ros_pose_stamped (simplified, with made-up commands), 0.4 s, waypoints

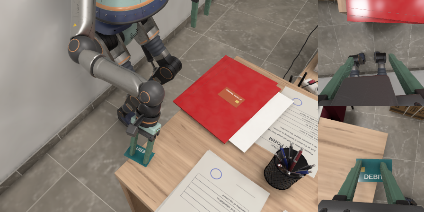R 502 -550 787, 3 -40 -92, -100 -5 -1, 42. L 406 -60 971, 0 0 -100, 0 -100 0, 80. Camera 771 -778 1499, -37 47 -80, 80 60 -3
right_pose: {position: {x: 0.5021, y: -0.5504, z: 0.7869}, orientation: {x: 0.708, y: -0.676, z: 0.152, w: 0.136}}
right_gripper: {position: 0.0416}
left_pose: {position: {x: 0.4060, y: -0.0602, z: 0.9708}, orientation: {x: 1.000, y: 0.001, z: 0.001, w: 0.001}}
left_gripper: {position: 0.0800}

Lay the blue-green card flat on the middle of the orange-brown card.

right_pose: {position: {x: 0.4996, y: -0.5502, z: 0.7965}, orientation: {x: 0.733, y: -0.652, z: 0.144, w: 0.129}}
right_gripper: {position: 0.0420}
left_pose: {position: {x: 0.4065, y: -0.0610, z: 0.9704}, orientation: {x: 1.000, y: 0.001, z: 0.000, w: 0.000}}
